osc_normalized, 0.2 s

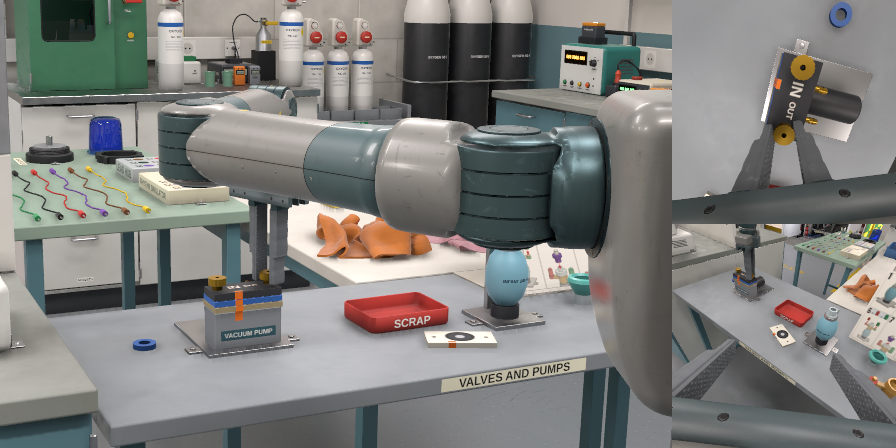R 536 -60 275, 44 74 -51, 85 -53 -3, 128. L 678 512 112, 0 0 -100, 67 74 0, 27. Base. Camera -1016 413 568, 98 0 -22, 0 -100 2

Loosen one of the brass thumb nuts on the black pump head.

[0.000, 0.000, 0.000, 0.000, 0.000, 0.000, -1.00, 0.000, 0.000, 0.000, 0.000, 0.000, 0.000, 1.00, 0.000, 0.000, 0.000]
